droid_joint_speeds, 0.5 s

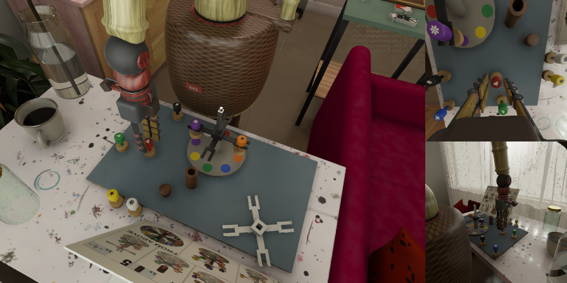R joints 1 18 39 109 0 13 -96, 452 -5 73, 1 0 -100, 100 9 1, 38. Torso joints 262. Camera 783 330 680, -55 -23 -80, -45 89 5

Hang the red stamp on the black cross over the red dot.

[0.00, 0.00, 0.00, 0.00, -0.01, 0.00, -0.01, 0.84, 0.000]
